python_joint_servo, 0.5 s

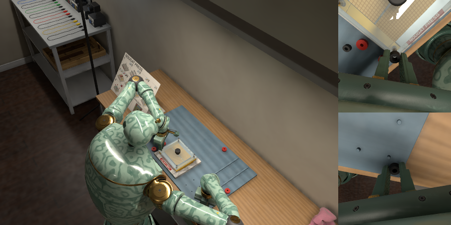R joints 113 69 -126 138 109 -92 66, 302 -294 887, -12 -7 -99, 50 -87 0, 19. L joints 112 34 -104 136 121 -93 68, 322 110 964, 0 0 -100, -87 -50 0, 19. Torso joints 298. Base. Camera -317 -775 2354, 43 55 -71, 80 -59 2
right.servo_j([1.973, 1.204, -2.203, 2.415, 1.900, -1.614, 1.158])
right.gripper.move(0.019)
left.servo_j([1.949, 0.591, -1.808, 2.376, 2.105, -1.626, 1.195])
left.gripper.move(0.019)
torso.move(0.298)
base.move(0.000, 0.000, 0.000)

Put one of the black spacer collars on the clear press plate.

right.servo_j([1.967, 1.206, -2.205, 2.413, 1.892, -1.610, 1.155])
right.gripper.move(0.014)
left.servo_j([1.895, 0.585, -1.838, 2.370, 2.024, -1.611, 1.200])
left.gripper.move(0.034)
